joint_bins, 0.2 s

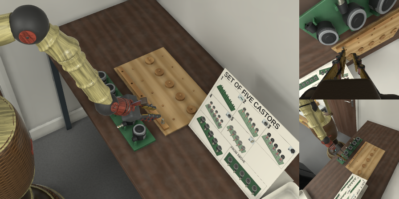R joints 8 16 53 89 -49 -29 -126, 686 7 102, 65 27 -71, 1 93 37, 25. Torso joints 266. Base. Camera 432 -1048 1491, 14 62 -77, 97 -23 -1

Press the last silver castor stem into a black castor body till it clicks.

128 133 134 108 111 131 78 48 128 128 128 128
